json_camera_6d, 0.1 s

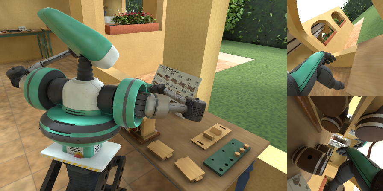R -3 -40 1336, -9 -11 99, -100 2 -9, 96, tips 15 -18 120, 21 112 121, 4 112 122, -13 113 119, -28 108 100. L -396 -235 1354, -2 61 79, -22 77 -60, 81, tips 15 1 125, 21 -95 126, 4 -95 126, -13 -95 122, -27 -95 107. Base. Camera 712, 2 -90 -44
{"right": {"position": [-0.003, -0.040, 1.336], "rotation": [0.013, 0.993, 0.115, -0.996, 0.024, -0.091], "gripper": 0.096, "thumb": [0.015, -0.018, 0.120], "index": [0.021, 0.112, 0.121], "middle": [0.004, 0.112, 0.122], "ring": [-0.013, 0.113, 0.119], "little": [-0.028, 0.108, 0.100]}, "left": {"position": [-0.396, -0.235, 1.354], "rotation": [0.975, 0.188, -0.116, -0.219, 0.767, -0.603], "gripper": 0.081, "thumb": [0.015, 0.001, 0.125], "index": [0.021, -0.095, 0.126], "middle": [0.004, -0.095, 0.126], "ring": [-0.013, -0.095, 0.122], "little": [-0.027, -0.095, 0.107]}, "base": [0.000, 0.000, 0.000]}

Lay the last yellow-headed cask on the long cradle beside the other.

{"right": {"position": [-0.004, -0.034, 1.343], "rotation": [0.016, 0.993, 0.115, -0.995, 0.027, -0.099], "gripper": 0.096, "thumb": [0.015, -0.018, 0.120], "index": [0.021, 0.112, 0.121], "middle": [0.004, 0.112, 0.122], "ring": [-0.013, 0.113, 0.119], "little": [-0.029, 0.110, 0.098]}, "left": {"position": [-0.396, -0.235, 1.354], "rotation": [0.975, 0.188, -0.116, -0.219, 0.767, -0.603], "gripper": 0.081, "thumb": [0.015, 0.001, 0.125], "index": [0.021, -0.095, 0.126], "middle": [0.004, -0.095, 0.126], "ring": [-0.013, -0.096, 0.122], "little": [-0.027, -0.095, 0.108]}, "base": [0.000, 0.000, 0.000]}
